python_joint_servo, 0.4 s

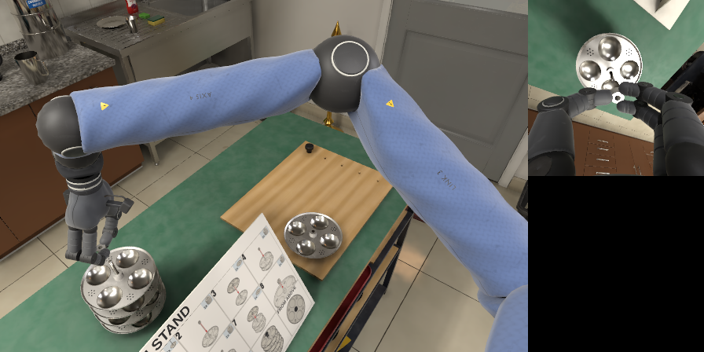R joints 123 -4 -107 73 -70 40 38, 783 272 252, -1 17 -99, -70 70 13, 6, tips 0 -16 159, 15 13 160, -15 12 160. Torso joints 571. Base. Camera 175 240 894, 62 -40 -68, -58 -81 -4
arm.servo_j([2.153, -0.062, -1.876, 1.280, -1.215, 0.693, 0.655])
arm.gripper.move(0.006)
arm.move_thumb(0.000, -0.016, 0.159)
arm.move_index(0.015, 0.013, 0.160)
arm.move_middle(-0.015, 0.012, 0.160)
torso.move(0.571)
base.move(0.000, 0.000, 0.000)

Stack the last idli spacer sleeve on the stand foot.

arm.servo_j([2.142, -0.053, -1.872, 1.297, -1.208, 0.675, 0.665])
arm.gripper.move(0.000)
arm.move_thumb(0.000, -0.008, 0.154)
arm.move_index(0.015, 0.003, 0.153)
arm.move_middle(-0.015, 0.006, 0.157)
